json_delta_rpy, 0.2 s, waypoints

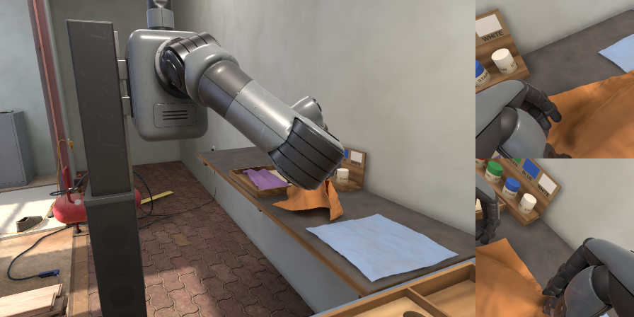R 485 -129 946, -1 0 -100, 99 14 -1, 0, tips 16 35 123, 24 48 124, 6 46 123, -14 43 56. L 495 29 877, -24 -35 -91, -97 11 22, 44, tips 17 -17 124, 26 -77 125, 6 -77 125, -13 -40 66. Base. Camera -77 -822 1218, 36 90 -25, 93 -38 -1

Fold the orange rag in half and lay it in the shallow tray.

{"right": {"position": {"x": 0.0, "y": -0.2, "z": 0.0}, "thumb": {"thumb_x": 5.0, "thumb_y": 31.3, "thumb_z": -14.1}, "index": {"index_x": -1.0, "index_y": -18.4, "index_z": -9.1}, "middle": {"middle_x": 0.0, "middle_y": -13.0, "middle_z": -8.3}, "ring": {"ring_x": 0.1, "ring_y": 0.0, "ring_z": -0.1}}, "left": {"position": {"x": -3.6, "y": -4.2, "z": -9.9}, "rotation": {"roll": -0.6, "pitch": 0.6, "yaw": 0.0}, "thumb": {"thumb_x": 0.1, "thumb_y": 0.3, "thumb_z": 0.0}, "index": {"index_x": -0.4, "index_y": -0.1, "index_z": 0.0}, "middle": {"middle_x": 0.0, "middle_y": -0.1, "middle_z": 0.0}, "ring": {"ring_x": -0.1, "ring_y": -0.3, "ring_z": -0.1}}}
